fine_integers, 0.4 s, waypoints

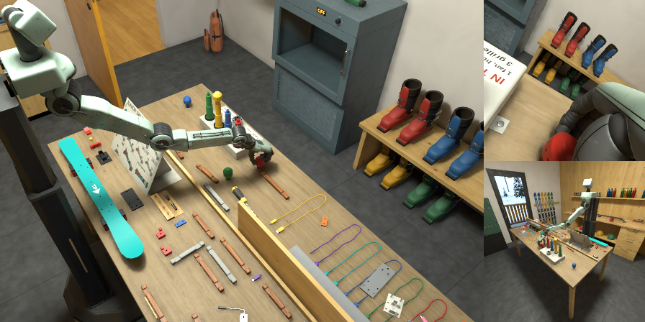R 811 -238 871, 0 0 -100, 99 -16 0, 39, tips 20 26 149, 31 84 150, 8 84 150, -13 48 75. Base. Camera -78 -1358 2298, 40 58 -71, 82 -57 0
81111,-23845,87095,23851,20397,32,3889,1988,2620,14850,3055,8434,14977,801,8405,14993,-1335,4842,7515,0,0,0

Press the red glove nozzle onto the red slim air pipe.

82063,-22739,90604,23312,21003,44,2423,1991,3824,14658,3056,7839,14879,792,7666,14808,-1334,4949,7005,-7,0,-1
